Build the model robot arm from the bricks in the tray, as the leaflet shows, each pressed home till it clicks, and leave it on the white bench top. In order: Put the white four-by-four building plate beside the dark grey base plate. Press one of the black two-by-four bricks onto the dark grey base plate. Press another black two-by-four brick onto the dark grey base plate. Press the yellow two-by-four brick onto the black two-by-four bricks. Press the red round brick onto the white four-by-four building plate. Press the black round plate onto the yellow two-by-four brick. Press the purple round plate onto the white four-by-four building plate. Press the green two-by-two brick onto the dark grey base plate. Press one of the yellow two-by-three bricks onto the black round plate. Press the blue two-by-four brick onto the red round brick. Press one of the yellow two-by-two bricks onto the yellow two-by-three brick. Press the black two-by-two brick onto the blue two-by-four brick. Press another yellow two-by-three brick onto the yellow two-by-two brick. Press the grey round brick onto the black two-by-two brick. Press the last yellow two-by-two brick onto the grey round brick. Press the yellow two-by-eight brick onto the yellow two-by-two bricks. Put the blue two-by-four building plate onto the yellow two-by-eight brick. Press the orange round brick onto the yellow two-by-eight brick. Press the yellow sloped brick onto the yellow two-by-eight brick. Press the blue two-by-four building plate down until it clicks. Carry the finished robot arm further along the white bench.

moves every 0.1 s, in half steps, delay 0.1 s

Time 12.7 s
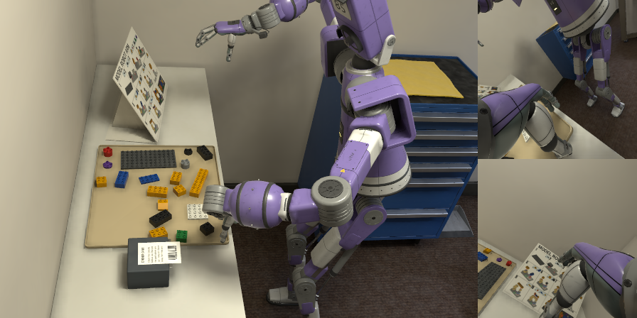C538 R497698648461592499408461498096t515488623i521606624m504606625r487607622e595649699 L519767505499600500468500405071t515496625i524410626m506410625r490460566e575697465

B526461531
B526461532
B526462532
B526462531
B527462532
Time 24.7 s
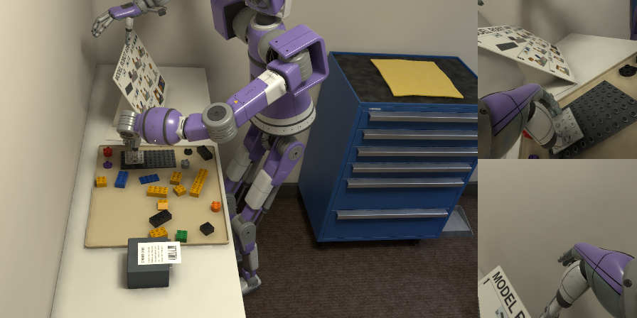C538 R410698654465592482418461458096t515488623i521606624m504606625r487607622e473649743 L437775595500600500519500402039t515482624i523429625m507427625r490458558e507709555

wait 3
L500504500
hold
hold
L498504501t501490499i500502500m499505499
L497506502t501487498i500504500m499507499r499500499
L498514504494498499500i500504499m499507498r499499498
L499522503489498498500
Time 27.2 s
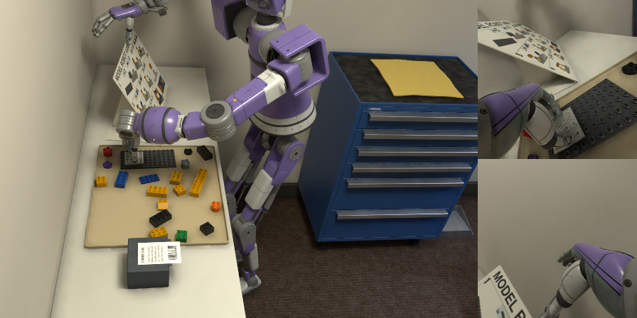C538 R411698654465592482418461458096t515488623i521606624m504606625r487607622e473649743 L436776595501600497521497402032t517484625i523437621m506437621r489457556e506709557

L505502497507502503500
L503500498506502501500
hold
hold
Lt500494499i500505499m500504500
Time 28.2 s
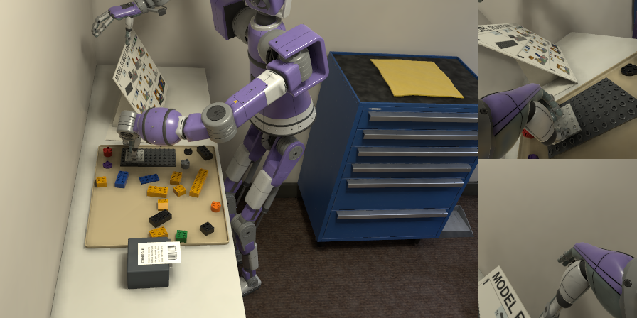C538 R410697654465592482418461458096t515488623i521606624m504606625r487607622e473649743 L437776595500600500520500402022t516472624i523433625m506436624r490458558e507709555

Lt500521500i500479500r500501506
L501496502m500485500r500501505
L501492502i500492499m500495499
L512484504500498500500
L528474505500494500500i500499500
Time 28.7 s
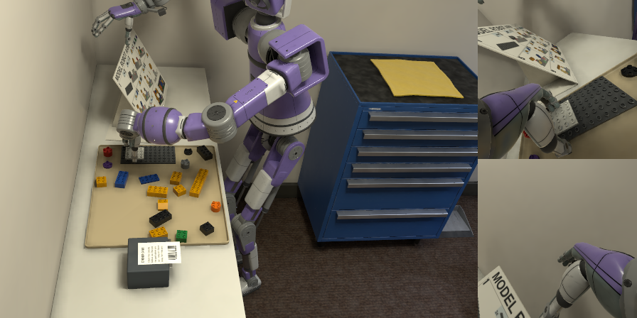C538 R410697654465592482418461458096t515488623i521606624m504606625r487607622e473649743 L437774595500600500520500402071t515496624i523410625m507409626r490460566e507709555

L553478510500490500500i500501500e545486445
L579490516500486500500e561488437
L594494521502484499500e570490440
L594494521502484499500e567490449
L592498522502486499500e563492457
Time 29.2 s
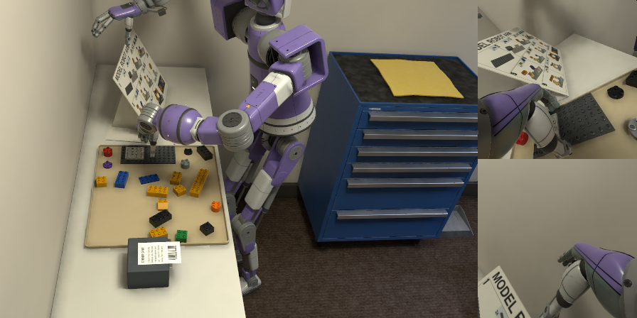C538 R410697654465592482418461458096t515488623i521606624m504606625r487607622e473649743 L453770599500600499531499405072t515496624i524410625m507410625r490460566e521705541

L595498522502486499500
L592496522502484499500
L595496522502484499500
L592496522502484499500
L588498520502484499500
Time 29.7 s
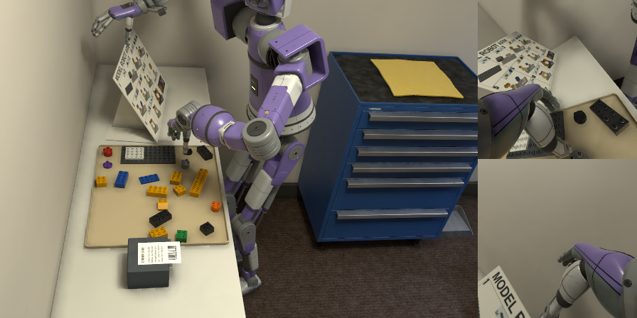C538 R410698654465592482418461458096t515488623i521606624m504606625r487607622e473649743 L479768605499600500545500410072t515497624i524410625m507410625r490460566e538704531

L577502518501486497500
L554506512499492498500
L534510508500496500500
L518512505
L507510503500498500500
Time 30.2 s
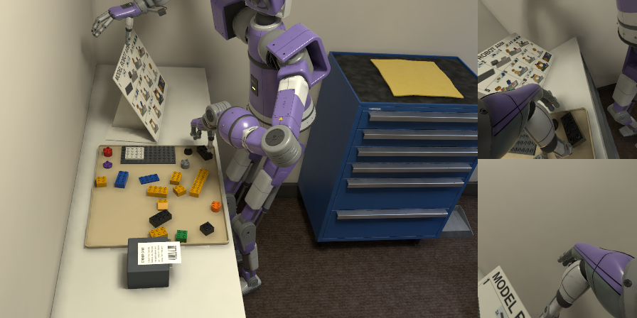C538 R410698654465592482418461458096t515488623i521606624m504606625r487607622e473649743 L497769609500600500554500416072t515497624i524410625m507410625r490460566e551707529

L503506501
hold
hold
hold
Le512520507
Le526538514
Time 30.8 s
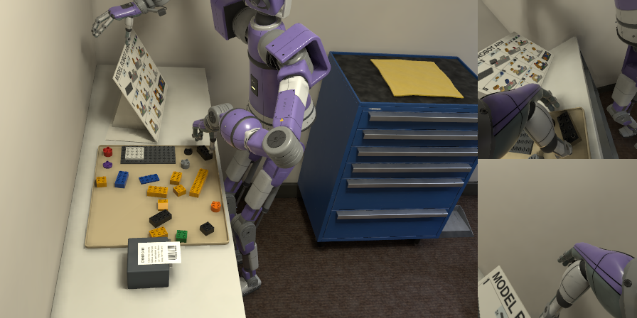C538 R410698654465592482418461458096t515488623i521606624m504606625r487607622e473649743 L498771609500600500555500416072t515497624i524410625m507410625r490460566e552708529

Le530544519
Le528544520
Le527546522
Le528546527
Le529546531
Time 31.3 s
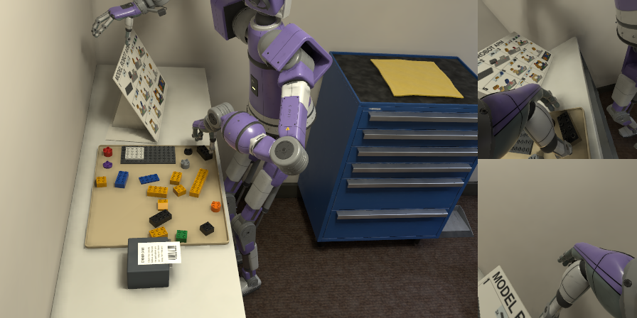C538 R410698654465592482418461458096t515488623i521606624m504606625r487607622e473649743 L498771609500600500555500416072t515496624i524410625m507410625r490460566e560719534

Le528546534
Le526548538
Le524548542
Le523548547
Le516534535
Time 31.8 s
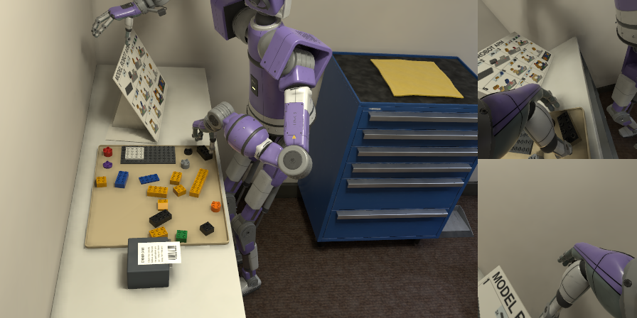C538 R410698654465592482418461458096t515488623i521606624m504606625r487607622e473649743 L498771609500600500554500416072t515496624i524410625m507410625r490460566e567732543

hold
L500500500
hold
hold
L503504501499500498500
L506510498
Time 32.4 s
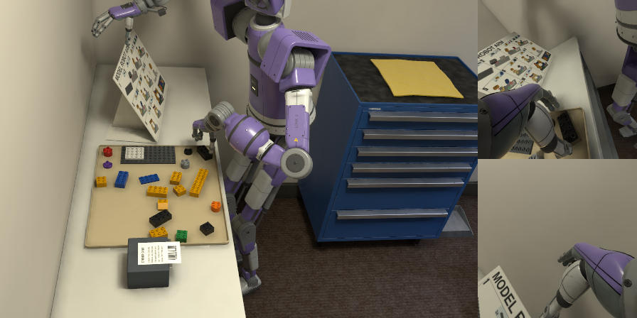C538 R410698654465592482418461458096t515488623i521606624m504606625r487607622e473649743 L498771609500600500555500416072t515496624i524410625m507410625r490460566e569736548

L504522499
L502532499
L500528500
L500518500
L500508500
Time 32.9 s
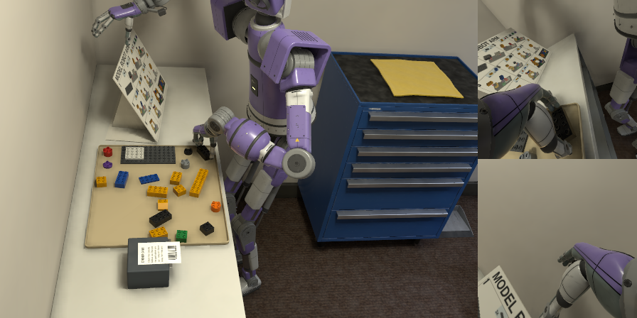C538 R410698654465592482418461458096t515488623i521606624m504606625r487607622e473649743 L499776609500600499555499416072t515496624i524410625m507410625r490460566e571737549

hold
hold
Lt500495500i500504500m500503500
Lt500493500i500506500m500505500
Li500507500
Lt500494500i500506500m500505500
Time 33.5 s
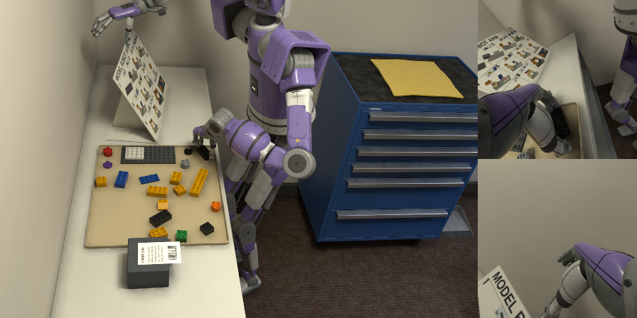C538 R410698654465592482418461458096t515488623i521606624m504606625r487607622e473649743 L499777609500600500555500416066t515493624i523413625m507412625r490460566e572737549

Lt500499500i500501500m500505500
Lm500501500
Lt500494500i500503500m500501500
Lt500487499i500506500m500503499r500500497
Lt501483499i500508500m500506499
Lm499507499r500500497
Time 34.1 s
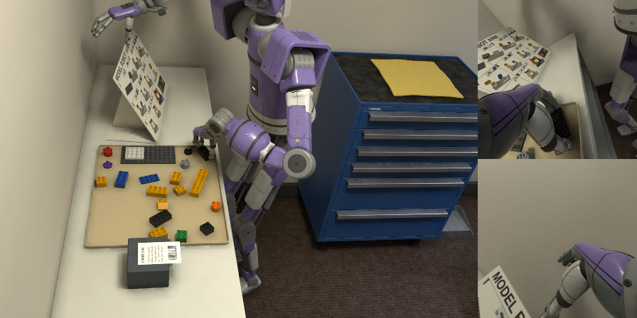C538 R410698654465592482418461458096t515488623i521606624m504606625r487607622e473649743 L499777609500600499555499416060t515490624i524416625m507415625r490460565e572737549

Lt501484499i499509500m499508499r500500497
Lr500500497
Lm500508499
L500498500r500500497
L494484499500496500500
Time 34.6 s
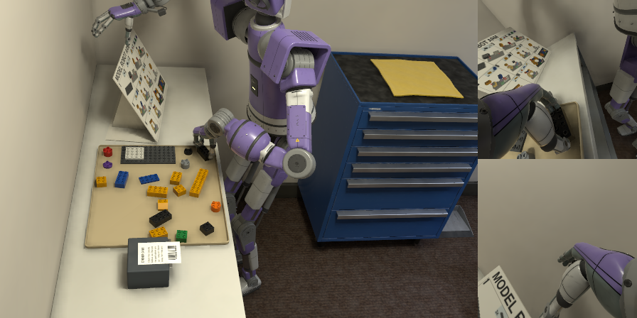C538 R410698654465592482418461458096t515488623i521606624m504606625r487607622e473649743 L499777609500600500555499416059t515490624i523416625m506415625r490460560e572737549

L486470497500488500500
L475474495500476500500r500499498
L466482492500466500500
L462490490500462500500
L462496490500462500500r500499499
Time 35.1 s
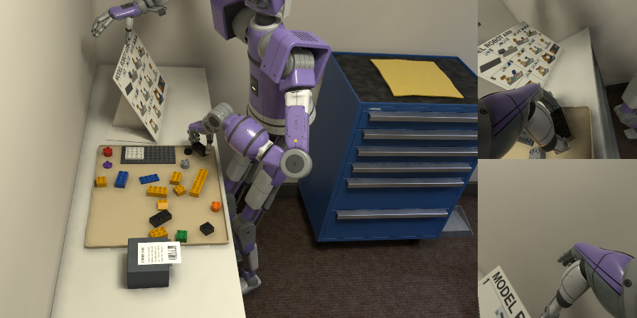C538 R410698654465592482418461458096t515488623i521606624m504606625r487607622e473649743 L493772608500600500568499427059t515490624i523416625m506416625r490459557e569739550

L462498490500464500500
L462498490500464500500
L462496490498462501500
L463498491498462501500
L463498491498464501500
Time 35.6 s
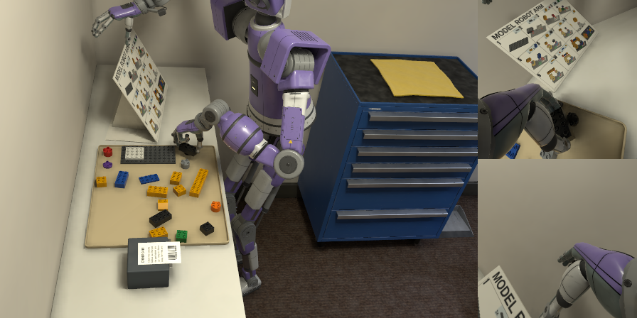C538 R410698654465592482418461458096t515488623i521606624m504606625r487607622e473649743 L483771605501600500590499456059t515490624i523416625m506416625r490458556e565744558

L460496491498462501500
L460496491500462500500
L462498490500464500500
L462498490498462501500
L462498490498464501500
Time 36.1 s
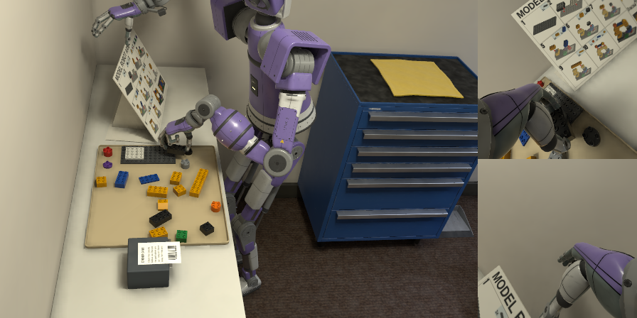C538 R410698654465592482418461458096t515488623i521606624m504606625r487607622e473649743 L472770602501600500599499490059t515490624i523416625m506416625r490458556e558750568

L471504493498472501500
L481510496498480501500
L489514498500488500500
L494514499
L499510498
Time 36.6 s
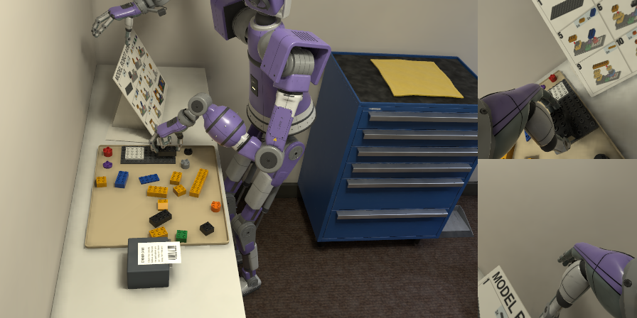C538 R410698654465592482418461458096t515488623i521606624m504606625r487607622e473649743 L465772600501600500599499514059t515490624i523416625m506416625r490458556e552752575

L500506500498500501500
L500502500
hold
hold
L500506500
L499512503500498500500
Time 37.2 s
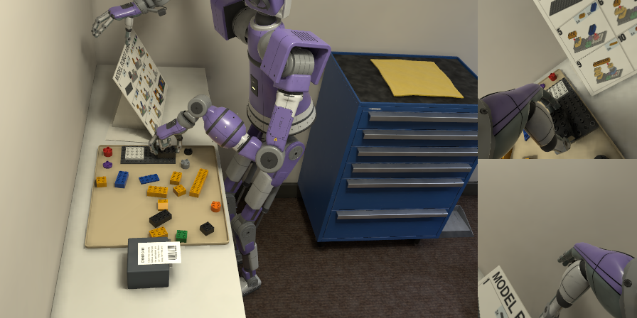C538 R410698654465592482418461458096t515488623i521606624m504606625r487607622e473649743 L465774600500600500599500515059t515490624i523416625m506416625r490458556e553752575

L499510503
L500504500
hold
hold
hold
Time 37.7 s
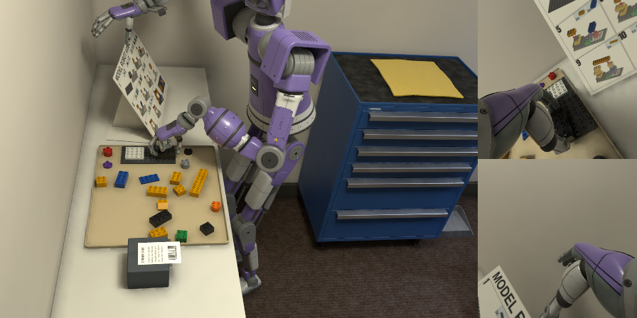C538 R410698654465592482418461458096t515488623i521606624m504606625r487607622e473649743 L465775600500600500599500516059t515490624i523416625m506416625r490458556e553753576

L500512500t503475496i499513498m500512498
L500522500t504463492i499519498m499517497
L502526499t504462492r500499500
L502530499t503461491i499519498m499517497
L502530499
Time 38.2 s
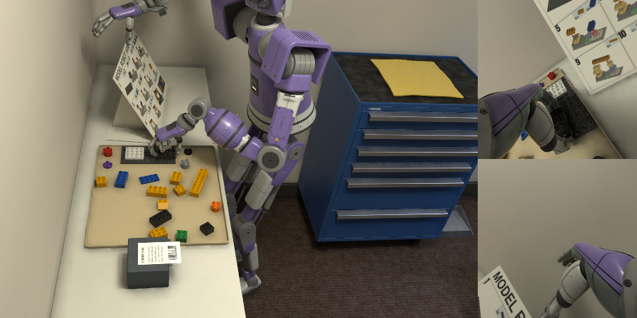C538 R411698654465592482418461458096t515488623i521606624m504606625r487607622e473649743 L464776600499600500599501515057t514490624i524418625m506417625r490457556e554753576

hold
L503514501
L502504499
L502502499
hold
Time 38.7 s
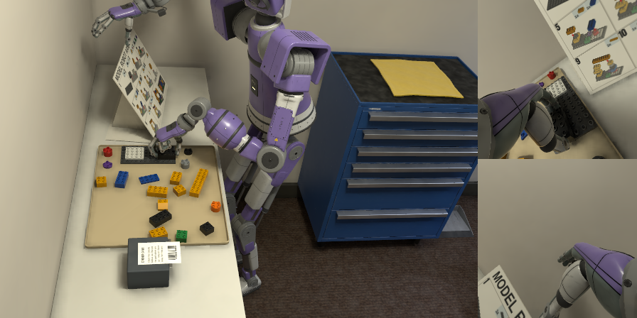C538 R410698654466592482418461458096t515488623i521606624m504606625r487607622e473649743 L464776600500600500599500516057t514490624i524417625m506417625r490457556e554753576

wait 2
Lt503471495i499515499m500514498
Lt501490500i500505500m500505500
Lt500501500i500499500m500499500
L500502500t500501500i500499500
Lt500501500i500498500m500498500
Lt500502500i500498500m500498500
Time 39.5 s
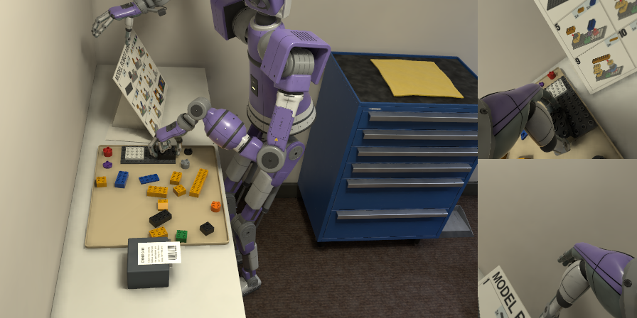C538 R410698654465592482418461458096t515488623i521606624m504606625r487607622e473649743 L464776600500600500599500516062t514492624i524415625m506415625r490457556e554753576

Lt500506500i500494500m500494500r500501501
Lt500510500i500490500m500490500r500502505
Lt501507500i500493500m500493500r500501505
Lt501503500i500498500m500498500r500501505
Lr500501505
Lr500501504
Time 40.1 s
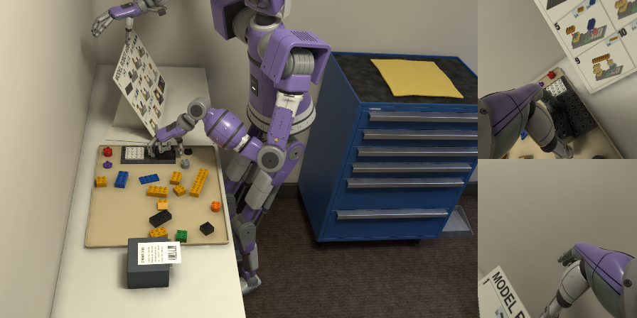C538 R410698654465592482418461458096t515488623i521606624m504606625r487607622e473649743 L464776600500600500599500516079t515500624i524406626m506406625r490458561e554753576

L500498500r500501503
L500494500t500499500
L501490497
L502480484500496500500
L502474464500492500500
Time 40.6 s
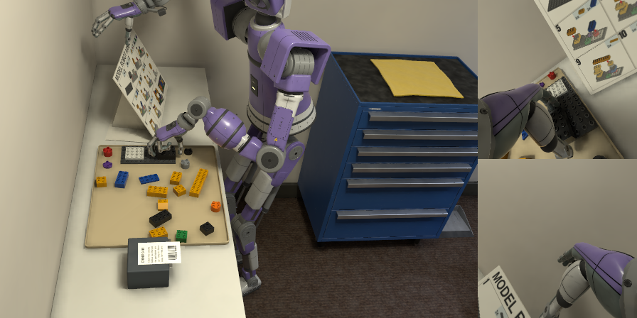C538 R410698654465592482418461458096t515488623i521606624m504606625r487607622e473649743 L465775600500600500599500516078t515500624i524407626m506407625r490460566e553753576

L502480436500486500500
L503488411500480500500
L505494400500478500500
L505496397500476500500
L506496402500476500500
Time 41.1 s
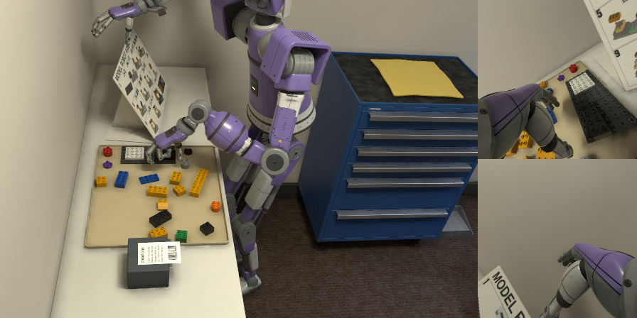C538 R410698654465592482418461458096t515488623i521606624m504606625r487607622e473649743 L465770581500600500595500530077t515499624i524407626m506407625r490460566e556750569

L505496400500476500500
L505496400500476500500
L504496398500476500500
L504494398497478499500
L505494400497478499500
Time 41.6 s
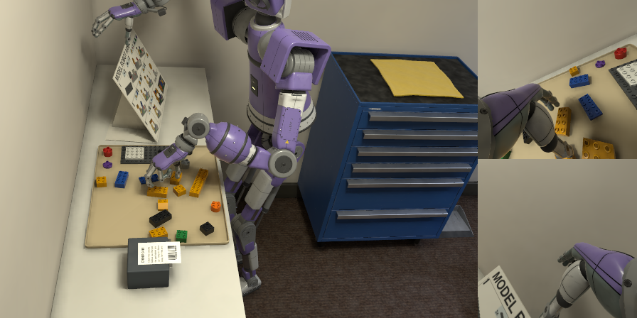C538 R410698654465592482418461458096t515488623i521606624m504606625r487607622e473649743 L467769553500600501586499551077t515499624i524407626m506407625r490460566e559747562

L506496402500476500500
L504496406500478500500
L503502423498482501500
L503508444498486501500
L502510467
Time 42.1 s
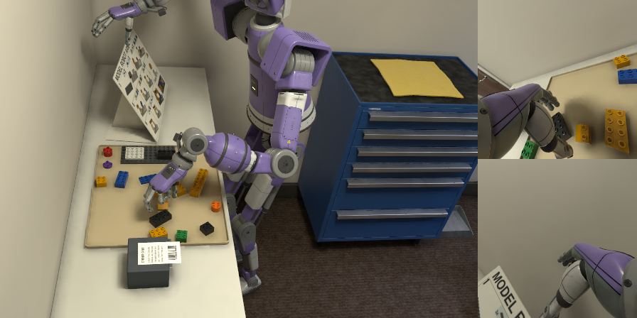C538 R410698654465592482418461458096t515488623i521606624m504606625r487607622e473649743 L468769528500600500574499567077t515499624i524407626m506407625r490460566e557743556

L500510483500496500500
L500508493
L499504498
hold
hold
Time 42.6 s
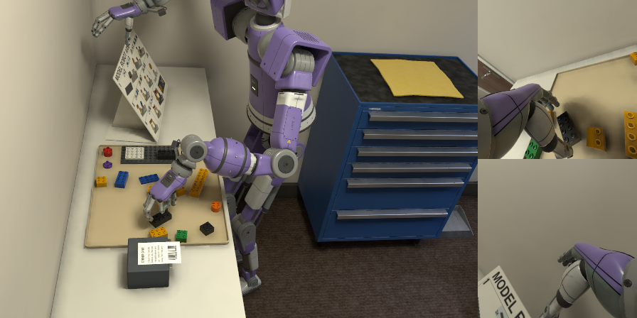C538 R410698654465592482418461458096t515488623i521606624m504606625r487607622e473649743 L469771522500600501571499570077t515499624i524407626m506407625r490460566e557742555

L501518502
L503534501
L502532499
L500522500498500501500
L500514500
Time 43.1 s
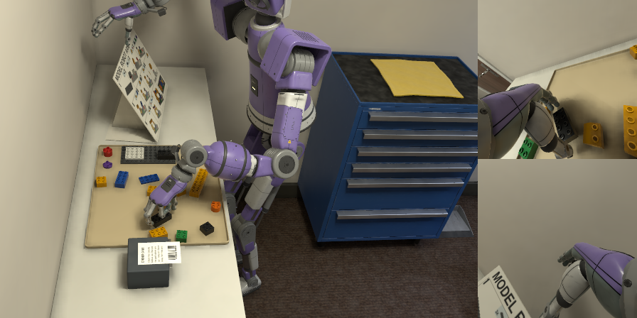C538 R410698654465592482418461458096t515488623i521606624m504606625r487607622e473649743 L469776522500600501571499570077t515499624i524407626m506407625r490460566e558743556

L500506500
hold
hold
Lt500495500i500504500m500505500
hold
Lt500495500i500504500m500505500
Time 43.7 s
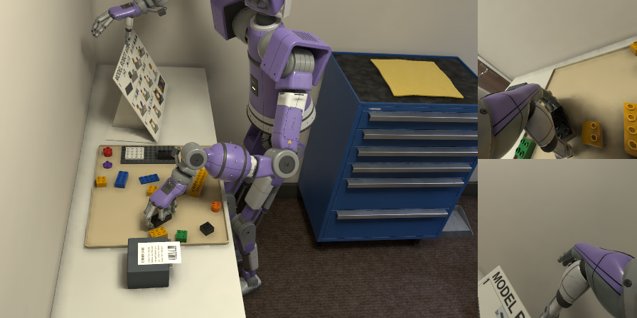C538 R410698654465592482418461458096t515488623i521606624m504606625r487607622e473649743 L469778522500600500571500570076t515499624i524408626m506408625r490460566e558744557

Lt500495500i500504500m500505500
Lt500495500i500504500m500505500
Li500504500m500505500
Lt500496500i500504500m500505500
Lt500501500i500505500m500499500
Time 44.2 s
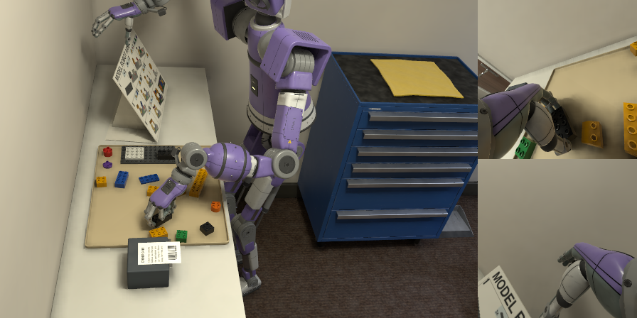C538 R410698654465592482418461458096t515488623i521606624m504606625r487607622e473649743 L469778522500600500571500570062t515492624i524415626m506416625r490460566e558744557

Lt500499500i499500500m500501500
Lt500493500i500501500m500503500
Lt500486500i500503500m500506499r500500497
Lt501484499i500506500m500507499
Li499507500m500508499r500500497
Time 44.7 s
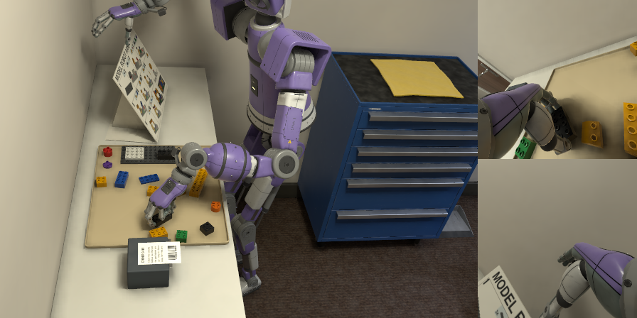C538 R410698654465592482418461458096t515488623i521606624m504606625r487607622e473649743 L469778522500600500571500570059t515490625i524416626m506416626r490460564e558744557

Li499508500r500500497
hold
Lr500500497
Li500507499r500499497
L499490503
L499470503
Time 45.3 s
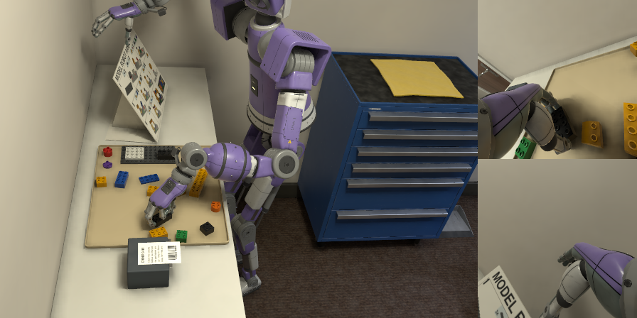C538 R410698654465592482418461458096t515488623i521606624m504606625r487607622e473649743 L469778522500600500571500570059t515490625i524416626m506416626r490460559e558744557

L499458523500506500500t500485499r500499498
L497462560500514500500e503496498
L496474590499520498500
L496486604502524499500r499499499
L495496607502524499500
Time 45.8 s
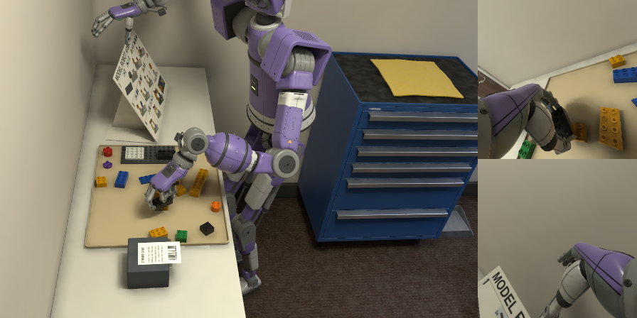C538 R410697654465592482418461458096t515488623i521606624m504606625r487607622e473649743 L468769534500600499577501563059t515490625i524416625m506417626r490458556e559743557

L494498605500524500500
L495500610500524500500
L494498608502524499500
L494496608502524499500
L494498605500524500500
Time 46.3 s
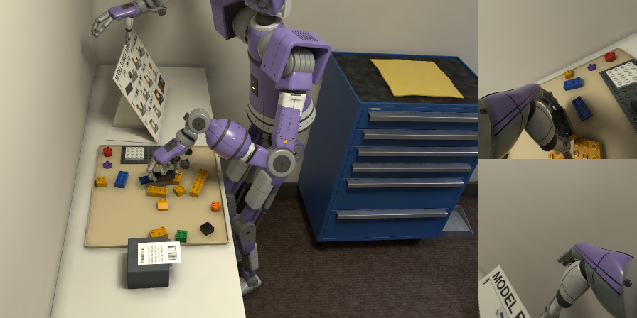C538 R410698654465592482418461458096t515488623i521606624m504606625r487607622e473649743 L466768565500600499590500544059t515490625i524416625m506417626r489457556e557748565

L494498608502524499500
L495498607502524499500
L495500607500524500500
L494502608500524500500
L496510590502520499500
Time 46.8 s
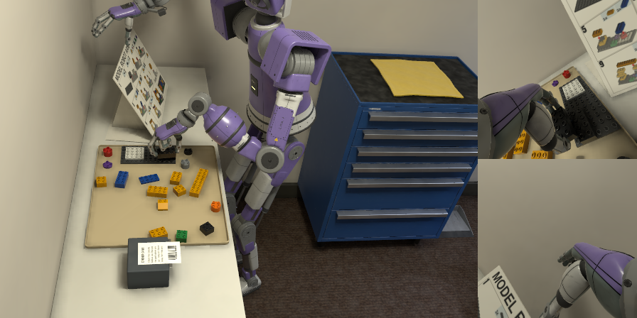C538 R410698654465592482418461458096t515488623i521606624m504606625r487607622e473649743 L465768594500600499598500522059t515490625i524416625m506417626r489457556e551752575

L499524559503514501500e496504515
L499528527501508502500
L498522508
L499514503
L500508500
